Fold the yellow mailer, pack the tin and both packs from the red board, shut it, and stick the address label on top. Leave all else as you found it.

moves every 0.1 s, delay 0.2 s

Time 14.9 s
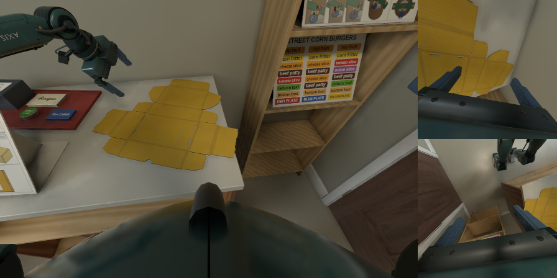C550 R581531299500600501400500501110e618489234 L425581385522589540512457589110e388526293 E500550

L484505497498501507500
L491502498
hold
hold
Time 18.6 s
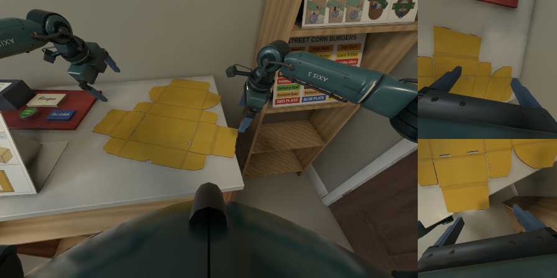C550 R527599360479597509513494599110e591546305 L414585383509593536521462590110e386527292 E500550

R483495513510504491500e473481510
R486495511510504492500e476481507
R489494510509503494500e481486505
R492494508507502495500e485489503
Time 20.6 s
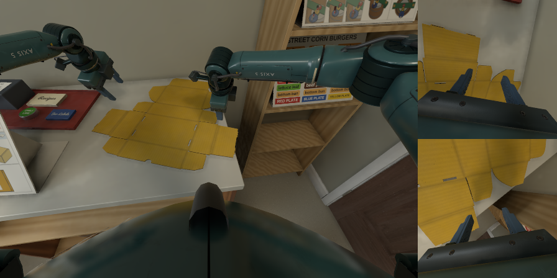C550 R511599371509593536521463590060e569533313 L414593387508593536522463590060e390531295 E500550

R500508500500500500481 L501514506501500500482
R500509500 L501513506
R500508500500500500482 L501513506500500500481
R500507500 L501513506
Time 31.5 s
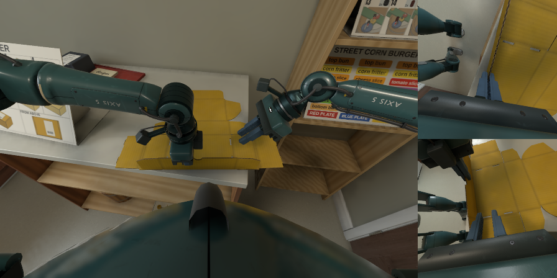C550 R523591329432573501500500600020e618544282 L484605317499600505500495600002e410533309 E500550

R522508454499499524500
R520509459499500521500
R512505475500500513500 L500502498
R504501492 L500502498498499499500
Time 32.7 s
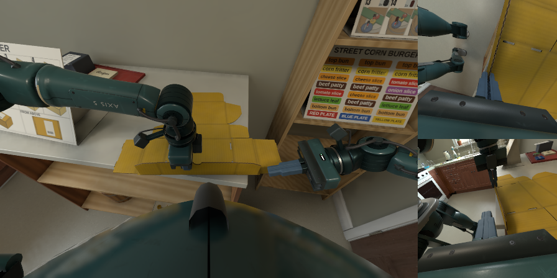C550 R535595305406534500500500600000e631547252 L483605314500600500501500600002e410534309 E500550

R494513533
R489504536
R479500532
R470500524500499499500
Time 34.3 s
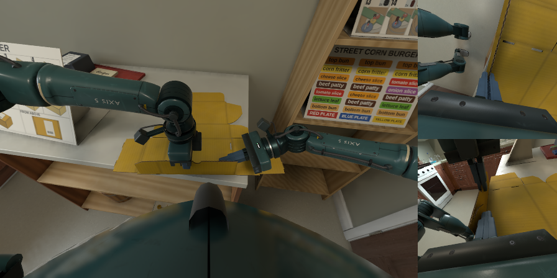C550 R508606320407534488487500599000e613563281 L483605314500600498502502600002e410534308 E500550

R538501526500508500500
R544499519498509500513 L500500500
R541495517493506500500
R533491518487502500526
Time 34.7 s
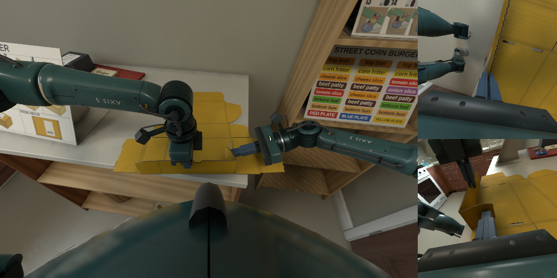C550 R519606329406534497497500600000e616562278 L483605315500600498501502600002e410534309 E500550

R524489521484501500500
R519488521483500499524e493491515
R518488520483500499500e491491518
R518487520483500500519
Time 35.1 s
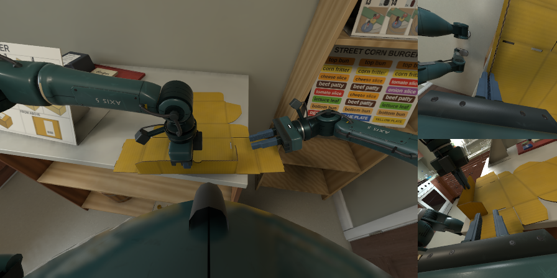C550 R533602337406533494501520598030e618559277 L483605315500600498501502600002e410534309 E500550

R517488520483500500500
R514490521483501500518
R508494522480504501500
R503498523477506501519 L500500500499500499500
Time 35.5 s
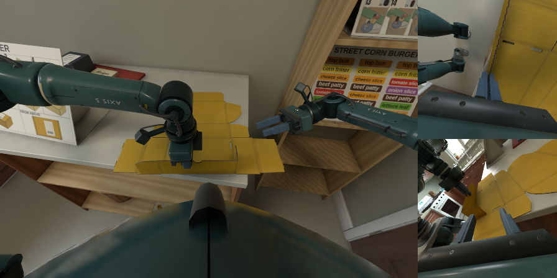C550 R541597345406530486501545590057e614556284 L483605315500600498501502600002e410534309 E500550

R499501523476507501500 L498497500499500496500
R496503523475508502519 L496494500500500493500
R495504523474509502500 L495492500500500492500
R496504524474509502518 L496492500499500492500
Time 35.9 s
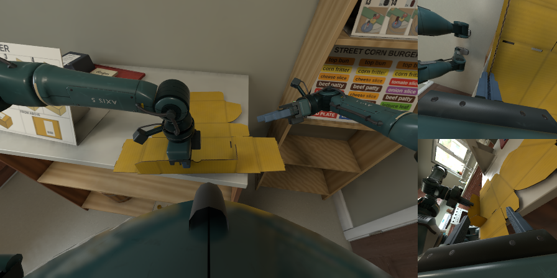C550 R542596354404524485506569572081e605558293 L483604315502600498501502600002e409534308 E500550

R497504525475509502500 L496492500499500491500
R496503523477508501500 L496493500499500491500
R497502514486505501500 L498496500
R499501505495502500500
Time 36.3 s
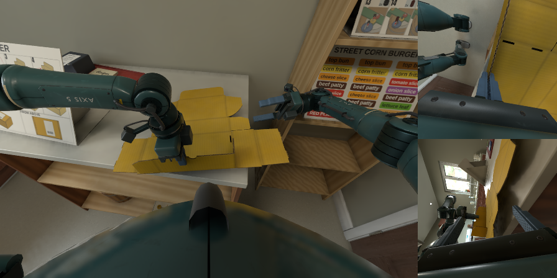C550 R541598366401514491510593534108e592562300 L481600315514599498501502600002e400534304 E500550

hold
R501500501 L500501500500500498500
hold
hold
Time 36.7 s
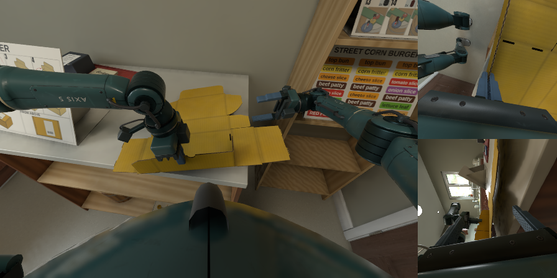C550 R540598368401513492510596525108e586563303 L480599315516599498501502600002e398534302 E500550

R479500501 L501501500
R459500501
R453500500
R457501500e494499503
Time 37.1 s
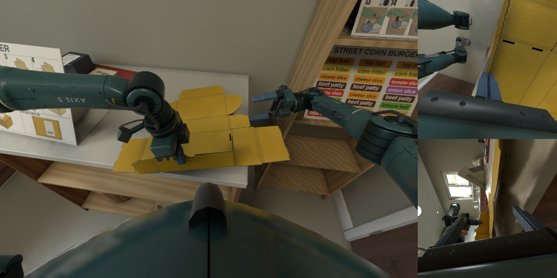C550 R534598368401513492510596526108e586563303 L480599315517599498501502600002e398534302 E500550

R459501501e490499503 Le498498499
R463499500501501501500e491500504 L500501500499500499500
R478496495507500502500e504500498 L502504500499500502500
R494493490514499503500 L504507500499500505500
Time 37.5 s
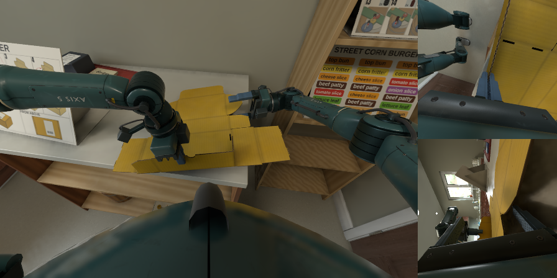C550 R515598369401513492510596526108e583563304 L481599315517599498501502600002e398534302 E500550

R503492489517499504500 L505508500500499507500
R503491488517499504500 L504509500500499508500
R501492487517499504500 L504509500500500508500
R501493486517499504497 L504508500499499508500
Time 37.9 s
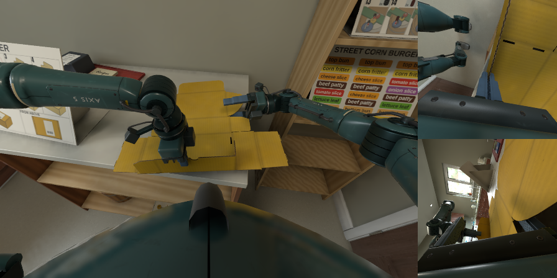C550 R512595365401510494506589545108e588563302 L482602314509600498501502600002e403533305 E500550

R500494485516499504500
R500494485516499503500 L501502500499500503500
R499496484517499502500
R499497484517499501497
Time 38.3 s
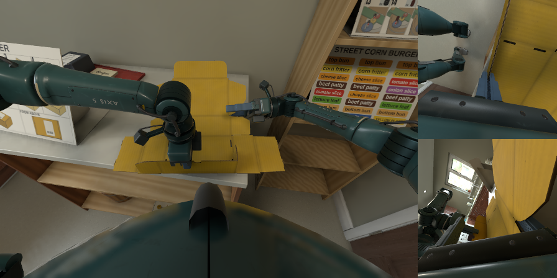C550 R513593359400507496502575566106e595564297 L483605314501600499501501600003e409533308 E500550

R499498484517499501500
R499498485517499501497
R499500485517499500500
R499501485517499500500e509500492
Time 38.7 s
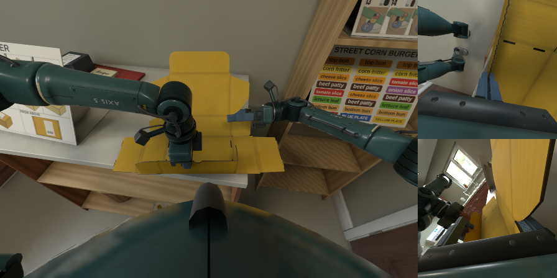C550 R513591353400507498502555583101e601566292 L484605314501600499501501600003e410533308 E500550

R499502485517499500500
R499502485517499500495
R499503485517499500500
R499504486517499501497
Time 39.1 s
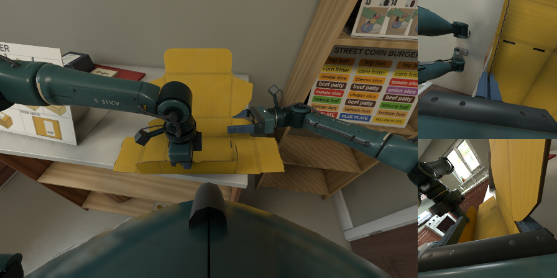C550 R513592348400508500502535594101e606566287 L484605314501600499501501600002e410533308 E500550

R499505486518499501500
R499505487516499500500
R499503492510499500500
hold
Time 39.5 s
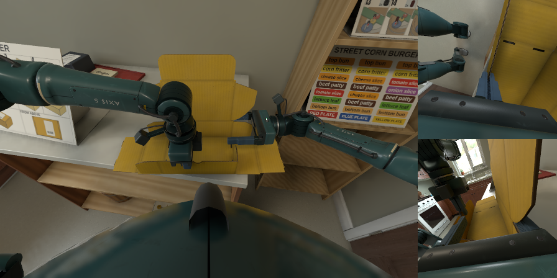C550 R513594341400509502502505600094e609569282 L484605314500600498501502600002e410533308 E500550

R499501499
hold
R500501498500499499500
R504506496499499495500
R508511494499500492500
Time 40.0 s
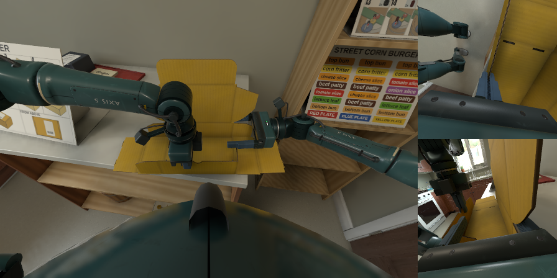C550 R513595340400509502502499600094e610570280 L484605314500600498501502600002e410533308 E500550

R507514496499500494500
R504514498
R501509499
hold
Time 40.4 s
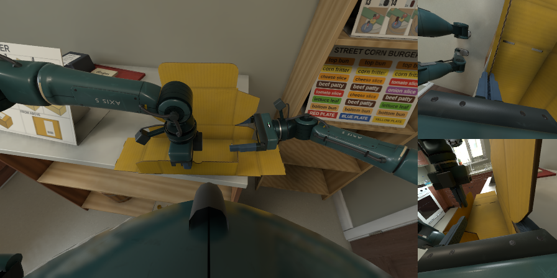C550 R515598339401516502502499600094e612568280 L484605314500600498502502600002e410533309 E500550

R500507498
hold
L499500501500499501531
hold
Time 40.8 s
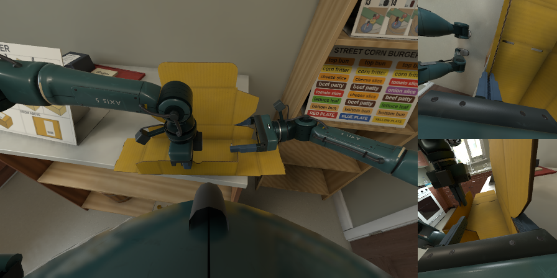C550 R515599339401516502502501600094e611569280 L484605314500600497502503600002e410533309 E500550

hold
hold
hold
hold
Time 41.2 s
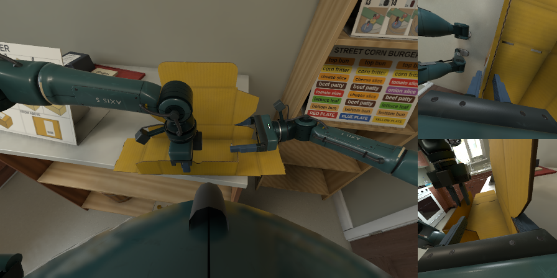C550 R515599339401516502502501600094e611568280 L483605314500600497501503600030e410533309 E500550

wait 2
L488484503501501497500
L474469505501503493497
L461471507501505490500
L455480510501506488494
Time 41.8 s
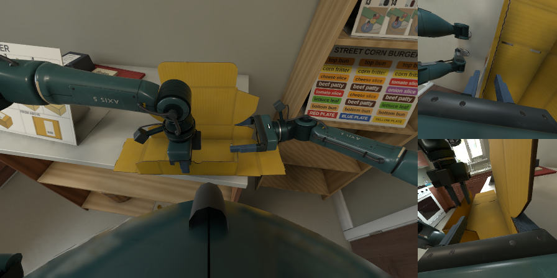C550 R515599339401516502502501600094e611569280 L481602315501600498501502600033e407532307 E500550

L452488513502507486500
L452494515502508485487
L455501519503508485500
L460508525504509484484
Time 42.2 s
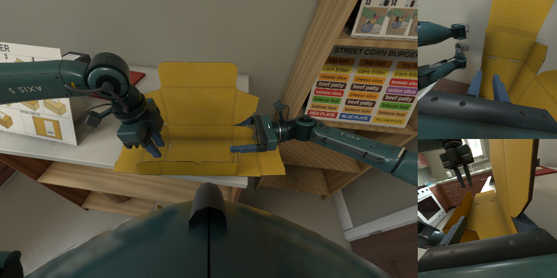C550 R515599339401516501502501600094e611569280 L463592319520598499510499599024e384532289 E500550

L471516534506512483500e490510483
L482521543508513483500
L488524547509513485500
L491525547509511486500
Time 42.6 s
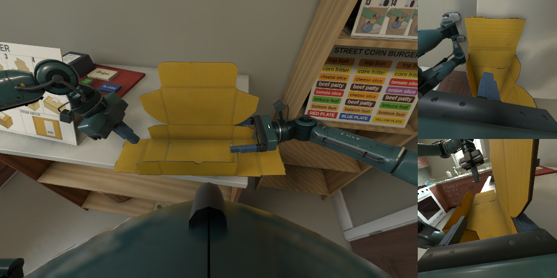C550 R515599339401516502502501600094e612568280 L446595330543590500523489597000e373537274 E500550

L497526547506508491500
L502526544503504496500
L504517527
L503506509
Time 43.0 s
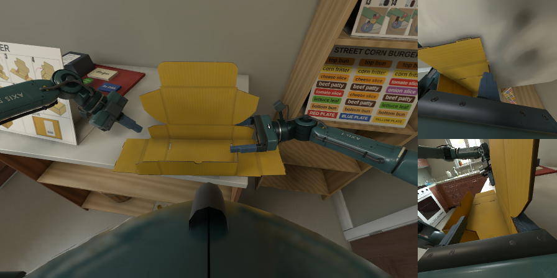C550 R515599339401516502502501600094e612568280 L442606351561579501534473590000e379546283 E500550

hold
hold
hold
hold
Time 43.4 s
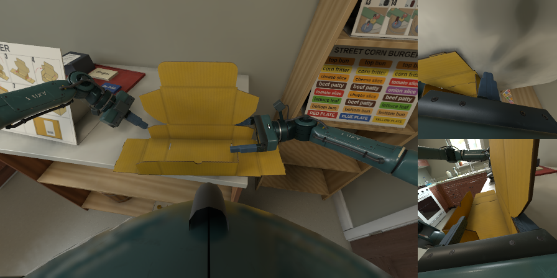C550 R515599339401516502502501600094e611568280 L443611357562579501534472590000e384549289 E500550

L514501494503501500500
L526503486506501500500
L519503477512503501500
L507501473518506503500
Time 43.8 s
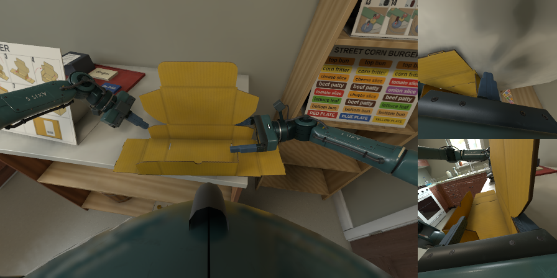C550 R515599339401516501502501600094e612568280 L445611356562579502535470589000e384549288 E500550

L505500474520508505500
L510501477519509507500e487491482
L513501482517509510500
L513501486516509513500
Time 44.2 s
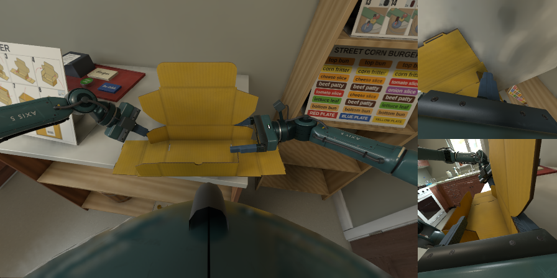C550 R515599339401516501501501600094e612568280 L451611346559579517543452576000e376547278 E500550

L514501490515509514500
L516500492514509515500
L516500494512509517500
L516501497510509519500
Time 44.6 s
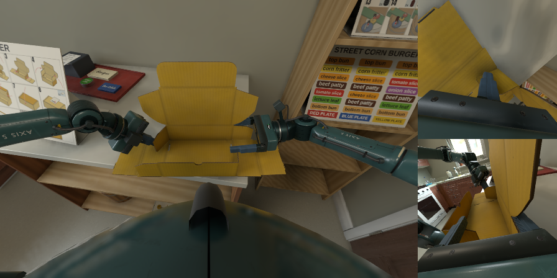C550 R515598339401516501501501600094e611568280 L456612339548583530562444555000e375544277 E500550

L516501499508509519500
L516500501507510519500
L516500502506511519500
L517500504504512519500
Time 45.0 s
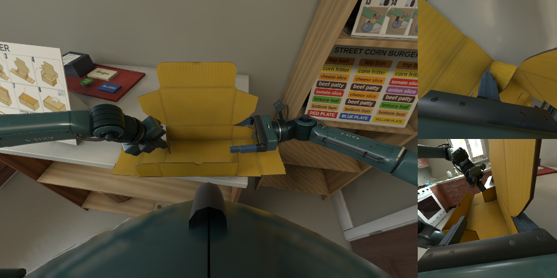C550 R515598339401516501501501600094e611568280 L463611338529587538582456537000e381544286 E500550

L517500507503513518500
L516500511502514518500
L514501515502516517500
L513500518501515515500
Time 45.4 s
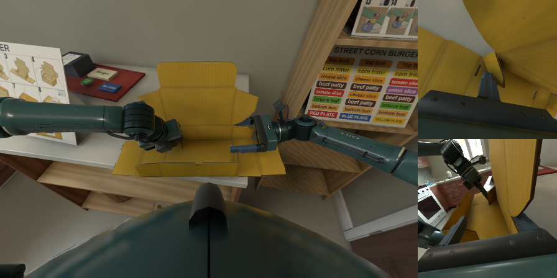C550 R515598339401516501501501600094e611568280 L471611339511590542596479518000e394542298 E500550

L508500512500509509500
hold
hold
hold
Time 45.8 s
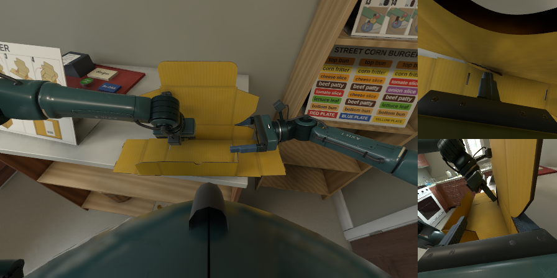C550 R515598339401516502502501600095e611568280 L476611345501591542600500498000e405539306 E500550

hold
L498500499499501499500
L486499485493501498500
L473497472486501497500
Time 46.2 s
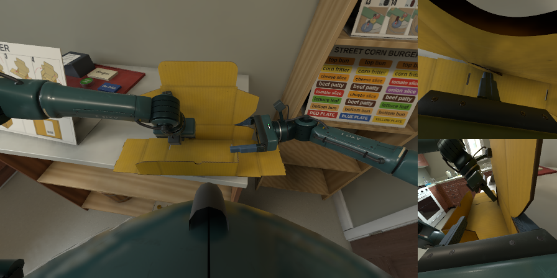C550 R515598339401516502502501600094e612568280 L476611345501591542600500498000e405539306 E500550

L464494475483502494500e461490473
L461490483483503491500
L464484481486502492500
L470479473489501496500
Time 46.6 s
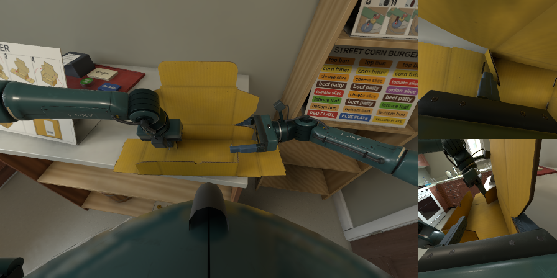C550 R515599339401516502502501600094e611569280 L465610337506596526600495496000e393537299 E500550

L475478465492500499500
L479481460493500500500
L486491455493500500500
L494504454492500501500
